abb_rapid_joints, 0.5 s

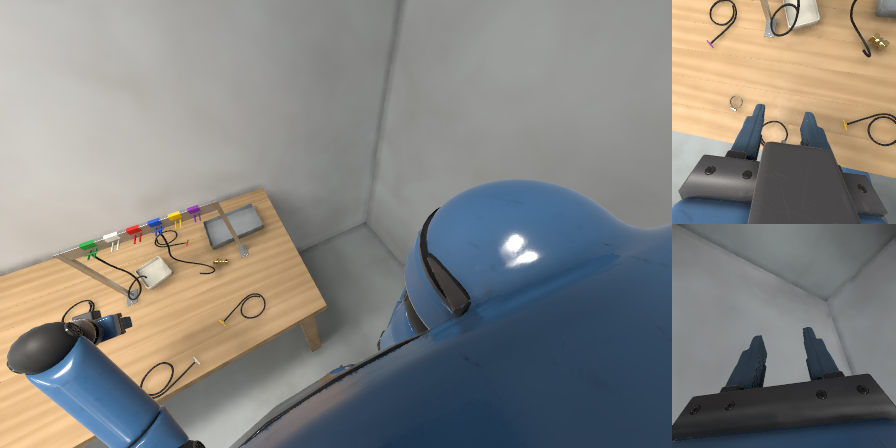R joints 67 -1 123 2 -93 -8, 256 -601 195, 22 -42 -88, 85 52 -4, 47. L joints 10 13 120 0 -100 -20, 567 300 274, 52 9 -85, -13 -98 -18, 47. Torso joints 778. Base. Head -38 50. Camera 91 -47 880, 51 -39 -77, -61 -79 0
T_ROB_R: MoveAbsJ [66.6,-1.4,122.6,2.1,-93.2,-8.1], vmax, fine, tool0;
T_ROB_R: g_MoveTo 46.7;
T_ROB_L: MoveAbsJ [9.9,12.9,119.6,0.1,-100.4,-20.1], vmax, fine, tool0;
T_ROB_L: g_MoveTo 46.9;
Set_torso [778.3];
Set_base [0.0,0.0,0.0];
Set_head [-37.9,50.1];

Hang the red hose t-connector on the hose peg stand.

T_ROB_R: MoveAbsJ [66.7,-1.3,122.6,2.2,-93.2,-8.2], vmax, fine, tool0;
T_ROB_L: MoveAbsJ [9.8,12.8,119.7,0.1,-100.5,-20.0], vmax, fine, tool0;
Set_base [-4.8,-23.3,3.0];
